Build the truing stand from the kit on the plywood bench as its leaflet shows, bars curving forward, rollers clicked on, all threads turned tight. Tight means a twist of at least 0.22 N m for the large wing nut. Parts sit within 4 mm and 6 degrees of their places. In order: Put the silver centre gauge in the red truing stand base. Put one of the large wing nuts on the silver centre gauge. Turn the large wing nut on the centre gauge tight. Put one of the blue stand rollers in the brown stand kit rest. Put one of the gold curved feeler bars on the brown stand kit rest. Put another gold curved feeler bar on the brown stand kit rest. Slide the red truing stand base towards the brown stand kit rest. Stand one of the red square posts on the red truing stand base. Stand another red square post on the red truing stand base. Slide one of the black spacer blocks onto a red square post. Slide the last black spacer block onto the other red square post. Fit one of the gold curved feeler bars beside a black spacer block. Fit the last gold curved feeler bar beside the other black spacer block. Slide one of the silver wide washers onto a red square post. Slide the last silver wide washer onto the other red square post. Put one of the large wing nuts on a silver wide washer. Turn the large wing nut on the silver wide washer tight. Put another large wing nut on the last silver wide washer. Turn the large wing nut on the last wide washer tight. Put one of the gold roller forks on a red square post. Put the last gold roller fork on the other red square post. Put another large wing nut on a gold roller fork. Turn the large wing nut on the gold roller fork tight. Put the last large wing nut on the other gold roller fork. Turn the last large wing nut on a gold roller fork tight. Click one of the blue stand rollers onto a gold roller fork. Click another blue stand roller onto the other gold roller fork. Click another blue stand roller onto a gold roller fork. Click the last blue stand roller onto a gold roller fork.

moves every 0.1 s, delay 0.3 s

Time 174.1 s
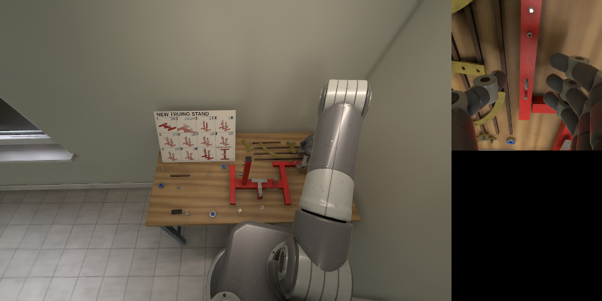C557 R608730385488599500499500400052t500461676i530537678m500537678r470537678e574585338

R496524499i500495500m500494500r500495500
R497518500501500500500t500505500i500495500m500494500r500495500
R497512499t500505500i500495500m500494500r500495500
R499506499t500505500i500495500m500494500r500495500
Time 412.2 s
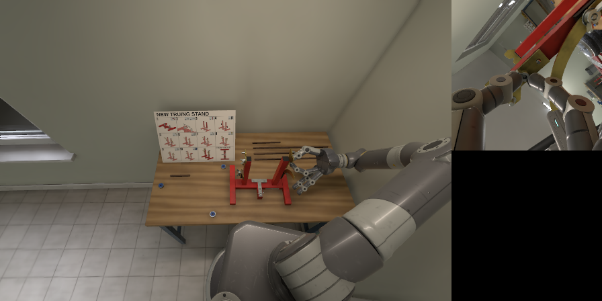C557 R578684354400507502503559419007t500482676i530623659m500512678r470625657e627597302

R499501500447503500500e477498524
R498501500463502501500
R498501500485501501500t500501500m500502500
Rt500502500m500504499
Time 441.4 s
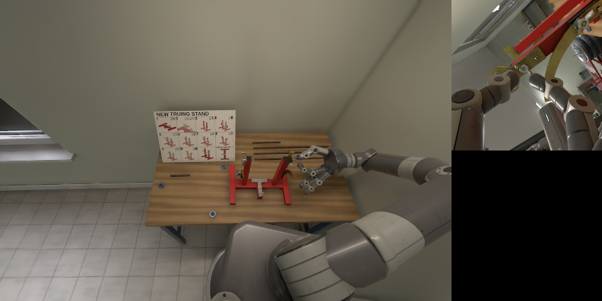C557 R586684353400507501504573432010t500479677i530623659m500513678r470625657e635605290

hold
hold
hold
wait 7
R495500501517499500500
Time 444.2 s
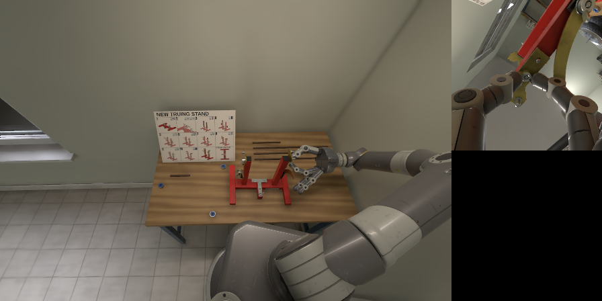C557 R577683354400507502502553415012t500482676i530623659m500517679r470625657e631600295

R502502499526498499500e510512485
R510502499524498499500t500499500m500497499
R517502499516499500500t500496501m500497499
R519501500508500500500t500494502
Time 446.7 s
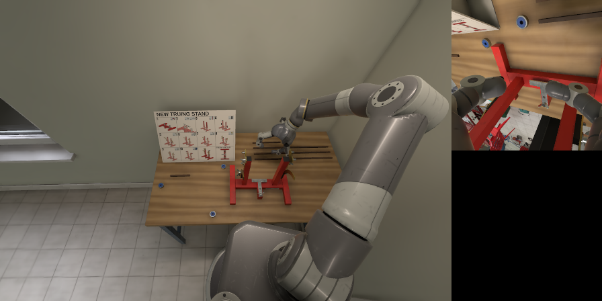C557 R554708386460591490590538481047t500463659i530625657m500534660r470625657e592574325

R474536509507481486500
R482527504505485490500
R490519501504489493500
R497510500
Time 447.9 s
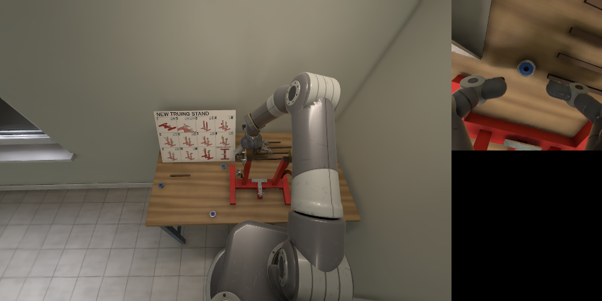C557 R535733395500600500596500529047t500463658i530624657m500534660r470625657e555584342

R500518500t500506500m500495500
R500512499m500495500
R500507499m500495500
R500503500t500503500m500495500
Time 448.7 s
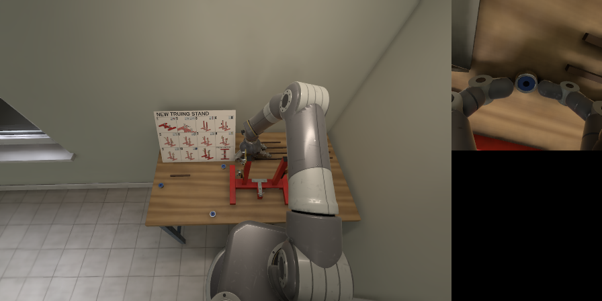C557 R535745395500600500595500531027t500472658i530624657m500523660r470625657e554593345

Rt500501499m500497499
Rt500504497i500495504m500492496r500497503
Rt500506496i500493506m500487493r500492506
Rt500507496i500493506m500487493r500492507
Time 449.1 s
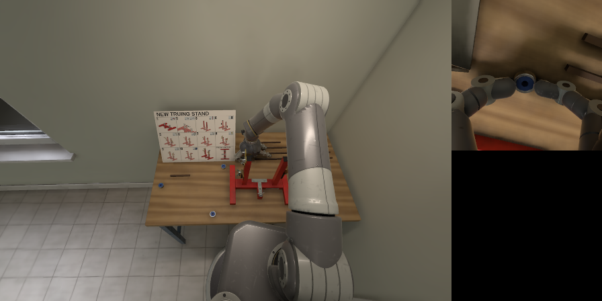C557 R535745395500600500595500531022t500474659i530624657m500520660r470625657e554592345

Rt500509496i500492506m500486493r500492506
Ri500492506m500486494r500492506
R500499500i500492506r500492506
R500497500i500492505r500492506
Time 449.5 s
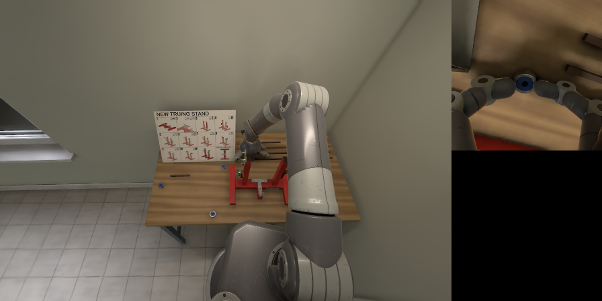C557 R535745395500600500595500531022t500474658i530619662m500519660r470619662e554593345

R500494499i500492505r500492505
R501489499500501501500i500494504r500493505
R506478499498504504500i500494504r500494504
R513467500495508508500i500496502r500495503
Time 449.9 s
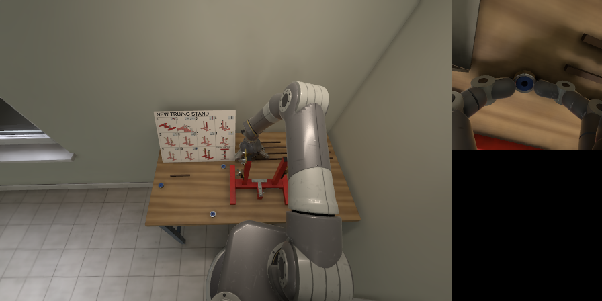C557 R535744396500600500595500531021t500474659i530609669m500519660r470613666e554592345

R523456498493511511500i500499500r500499500
R530448495492512514500i500500499r500499500
R532445492490512516500i500498501r500497501
R533446490489511517500i500496502r500495503
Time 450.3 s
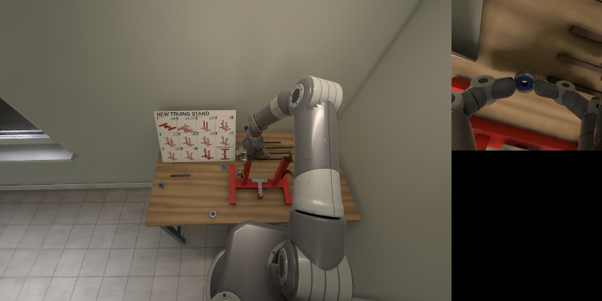C557 R538735395495600497597506525021t500474659i530601674m500519661r470605672e561586342

R533446488488511518500i500495502r500495503e551492472
R532447485487511520500
R533448483487511522500
R532449481486512523500i500498501
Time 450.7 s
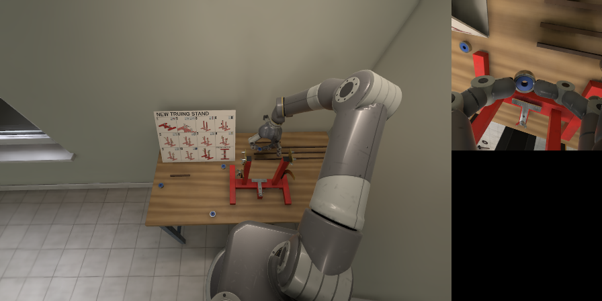C557 R550712392472595487596529506021t500474659i530599675m500519661r470602673e583577331

R531451477484513525500
R531453473483513526500
R531456468482514527500e539518473
R530461463481515528500
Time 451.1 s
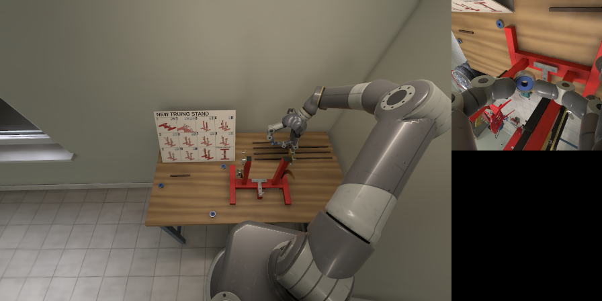C557 R563689384443579479582555482021t500474659i530595676m500519661r470599675e601575319

R528471454479517529500
R523483449476518528500
R512499451476517524500
R502511459478515519500
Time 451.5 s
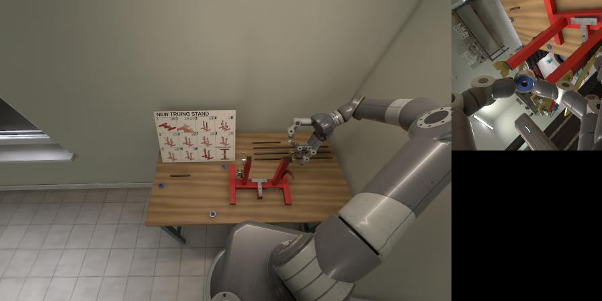C557 R576669370413545480549572451021t500474659i530594677m500519661r470599675e617580306

R494514474482511513500
R491511487487506508500
R493506495493503504500
hold
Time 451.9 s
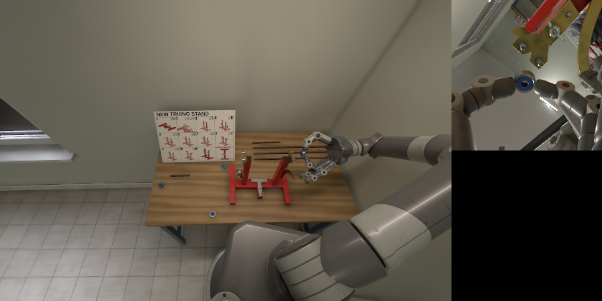C557 R581666350400508496508560421021t500474659i530594677m500519661r470599675e628586292

hold
hold
hold
R499503503500499499500
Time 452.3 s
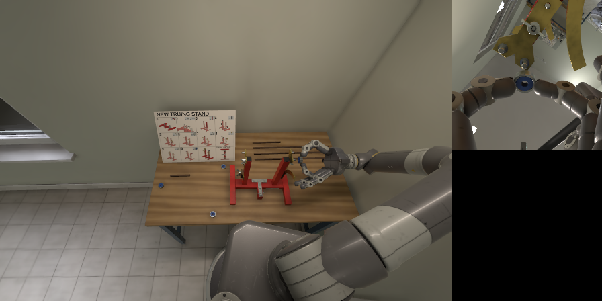C557 R579669347400500503498550414021t500474659i530594677m500519661r470599675e630588291

R498507505
R498508506e502510504
R499507505
R500504503500500500500
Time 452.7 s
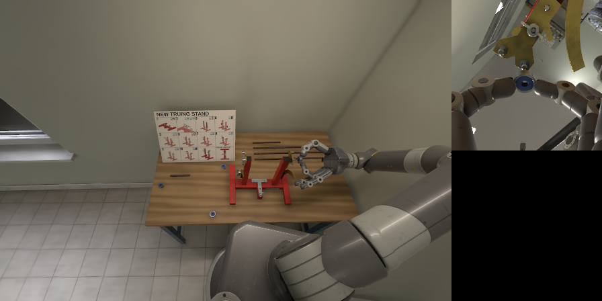C557 R579670347400501502499550414021t500474659i530594677m500519661r470599675e630588292

R499502502
R497501501
R496500500
R495500499
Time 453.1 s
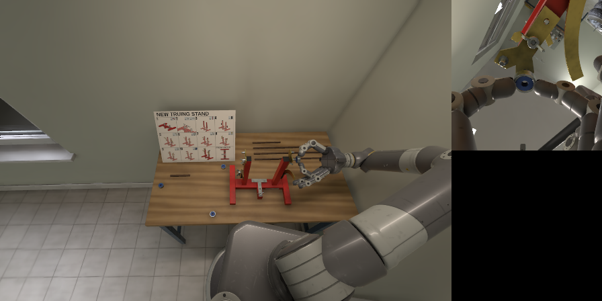C557 R578673349400501501499550413021t500474659i530594677m500519661r470599675e630592294

R494500500
R493500500
R494499500
R496499500
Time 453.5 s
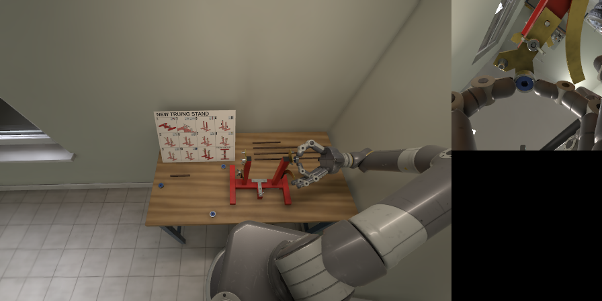C557 R576673349400501501499550414021t500474659i530594677m500519661r470599675e630592294

hold
hold
hold
R497500500t500512494i500502499m500480488r500501499
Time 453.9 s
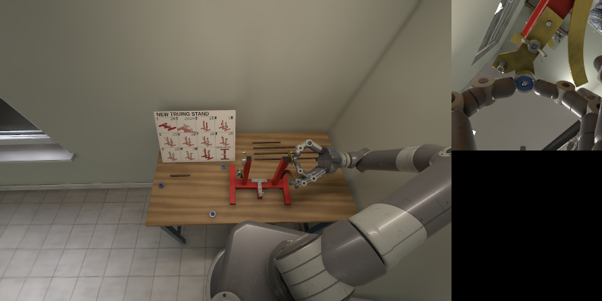C557 R574673349400501501499550414021t500474659i530594677m500519661r470599675e629591295

R494500500t500515493m500477486
R493500500t500516492i500501499m500476485r500500499
R492500500r500498501
R491500500i500499500r500496501
R490500500
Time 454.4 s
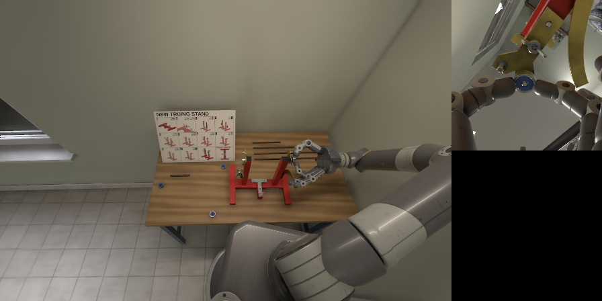C557 R573673349400501501499550413021t500474659i530595676m500519660r470599675e629590295

R489500500
R489500500
hold
hold
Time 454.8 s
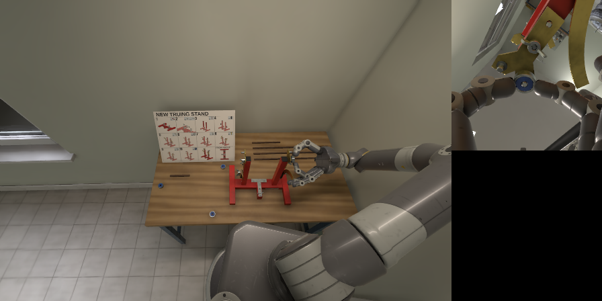C557 R572673350400501502499550413021t500474659i530594676m500519660r470595676e628590295

R494500500
R498500500
R501500500
R505500500
R507500500
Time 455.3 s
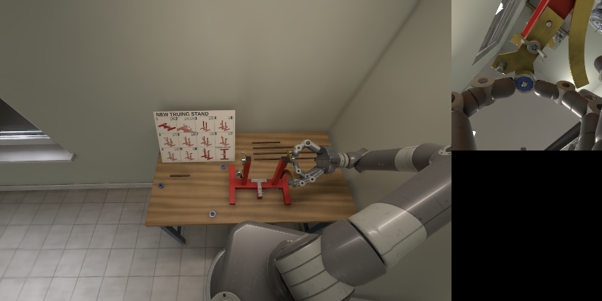C557 R572673349400501502499550413021t500474659i530594676m500519660r470595676e628590295

R508500500
R507499499
R505499500
hold
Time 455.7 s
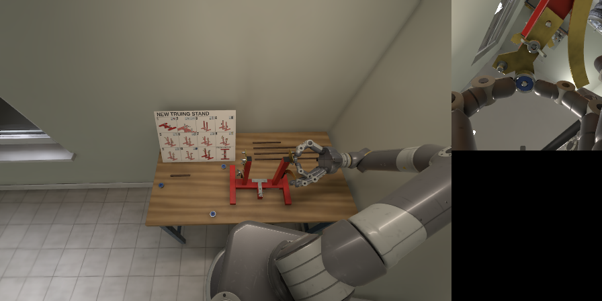C557 R575673349400501501499550413021t500474659i530594676m500519660r470595676e629591295

hold
R501500500t500511494m500480489
R499500500t500504498m500493497
R498500500t500499500m500501500
R497500500t500498500m500502500
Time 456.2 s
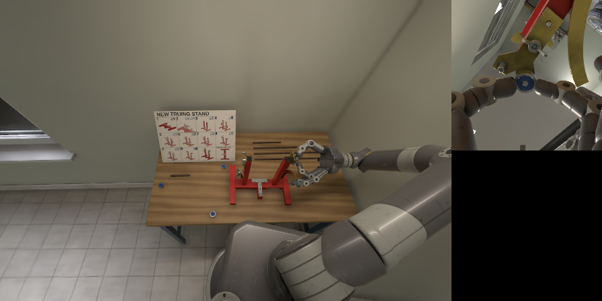C557 R576673349400501501499550414021t500475659i530594676m500520661r470595676e630591294

R500500500t500496500m500504500
R505500500t500495500m500505500
R512500500t500495499i500514493m500507499r500513493
R517499500t500498499i500520489m500505499r500520489
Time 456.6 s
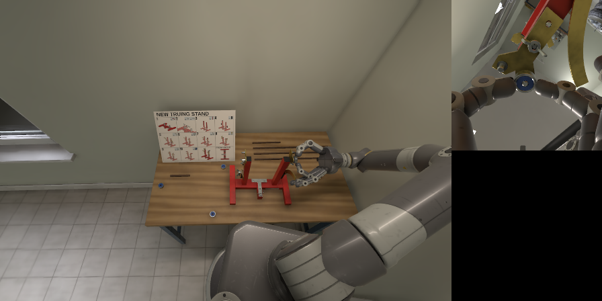C557 R575673349400501501499550413023t500474659i530594676m500521661r470595676e629591295

R518500500m500502499r500518490
R516500499t500501500i500515490r500516489e506508493
R511500500i500512491r500511492
R506500500i500509493r500509493
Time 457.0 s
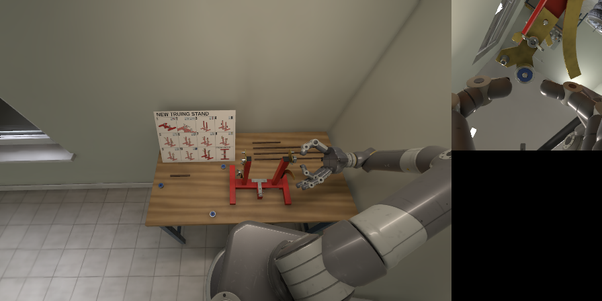C557 R581673349400501501499550413034t500470658i530609668m500527660r470609668e630592294

R502500500i500505496
hold
Ri500501499
hold
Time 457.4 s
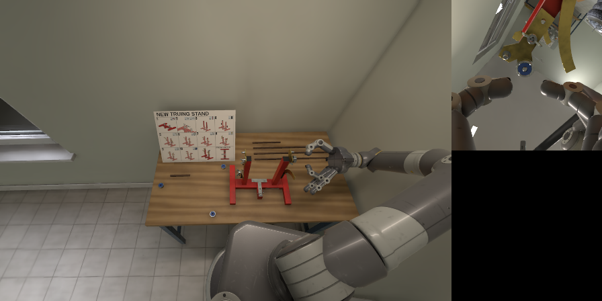C557 R585673349400501501499550413033t500471658i530623658m500527660r470624658e632594292

R500499498501499499500t500496500m500504500
R498493490506494496500t500493500i500502498m500507500
R493486480511488492500
R481480468514485490500
R468479459515484490500
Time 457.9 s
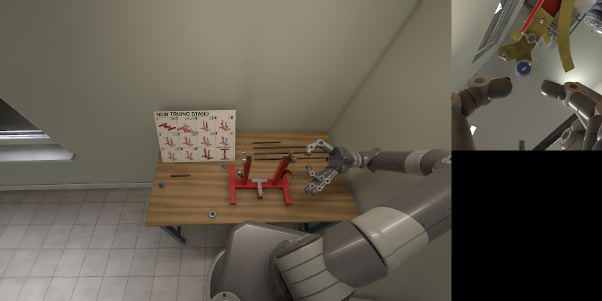C557 R585672348400502500502552414036t500469658i530623659m500529660r470624657e632594291

R459482456516483491500e479450486
R456486457517483491500e476452486
R454492460517482490500e471454490
R451498462518481490500e467457494
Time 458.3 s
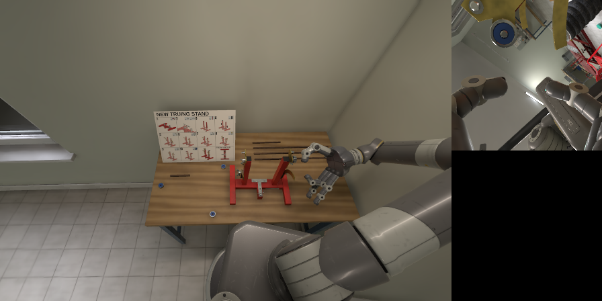C557 R575665333404519481527566430046t500464658i530623659m500534660r470624657e627578288

R448505464519479490500e465462499
R447512467520478490500e464467502
R448520472521477490500e466474508
R448527477521477490500e467482515
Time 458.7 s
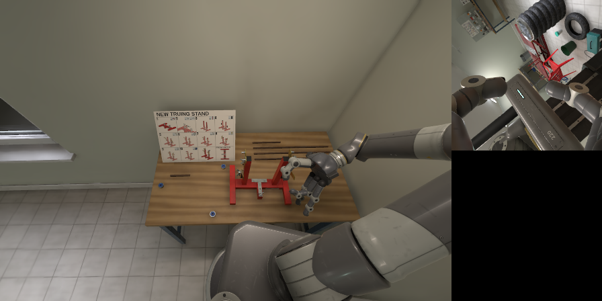C557 R555663315416539464552576461047t500464658i530623659m500534660r470624657e615558283

R450533484521477491500e470490525
R453538490522477491500e472499533
R457541495521477492500e480510539
R460541499520478493500e483520544
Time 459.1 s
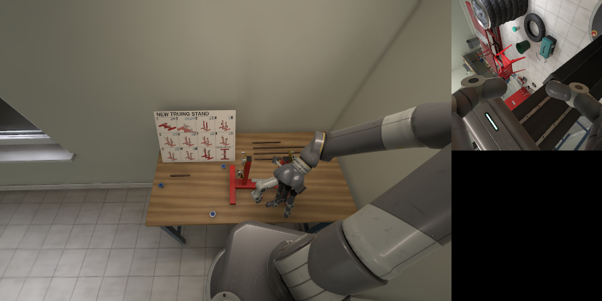C557 R532674304438563453569572506047t500464658i530623659m500534660r470624657e601547287

R465539504518481495500e478521545
R470535506516483496500e469518542
R473533507515484496500e460514537
R475532508514484496500e452511533
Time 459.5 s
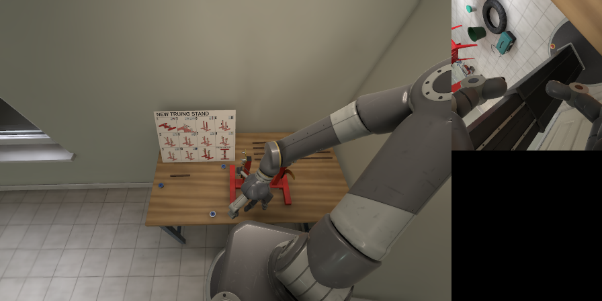C557 R515692302462582457566557549047t500464658i530623659m500534660r470624657e592552305

R477531509513484496500e447510529
R478530510513484496500e442508523
R479530511513484496500e437507518
R480529511513483496500e434507512
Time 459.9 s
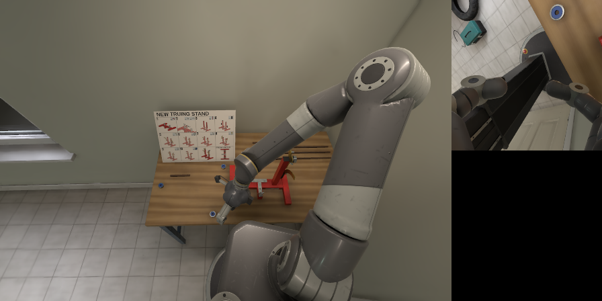C557 R504708306476591467553541575047t500464658i530623659m500534660r470624657e576560323

R480528512513482496500e433507507
R480527511513481496500e436510503
R482525511514480496500e437509498
R485522510514481496500e441508493
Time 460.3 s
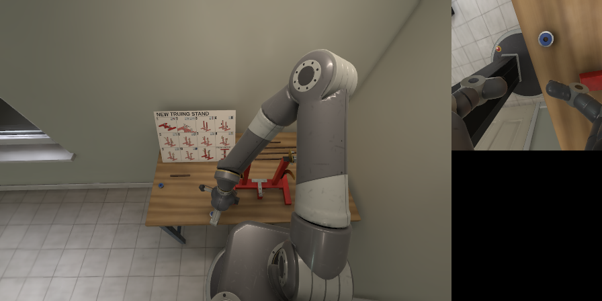C557 R495721311488597479533524592047t500464658i530623659m500534660r470624657e551566332

R491516507511484496500
R496509504508489497500
hold
R501501500502499499500
